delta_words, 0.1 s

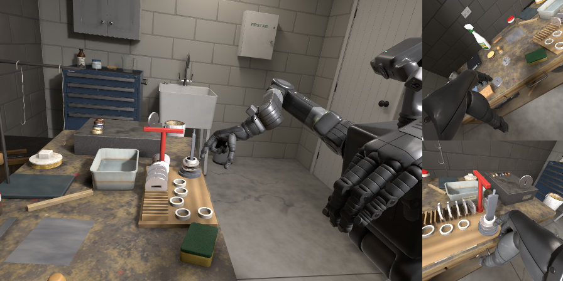R 52 332 805, -31 88 -36, -83 -6 56, 55, tips 15 -1 124, 15 94 126, 6 44 74, -10 41 65, -21 38 59. L 233 173 302, 0 100 0, 99 0 16, 96, tips 15 12 123, 21 -106 124, 4 -106 125, -13 -107 122, -28 -104 102. Base. Camera 411, 4 32 95, 99 -12 0

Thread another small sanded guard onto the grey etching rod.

R left 13 down 1 near 33 tipaway 10 ccw 7 tipright 3 open 1t500500500i500500500m500500500r500499501l500501501 L left 1 down 1 near 1 tipaway 0 B500500500
